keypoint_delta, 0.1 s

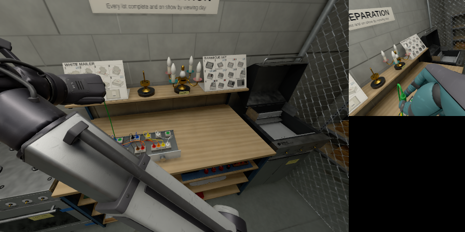R -258 176 357, -43 59 68, 84 0 54, 0, tips 14 40 123, 16 62 122, 7 33 71, -8 29 64, -17 31 57. Base. Camera 825, 0 61 79, 100 0 0

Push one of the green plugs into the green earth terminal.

R500500500t502510497i501494499m500500500r500500499l501500502 B500500500
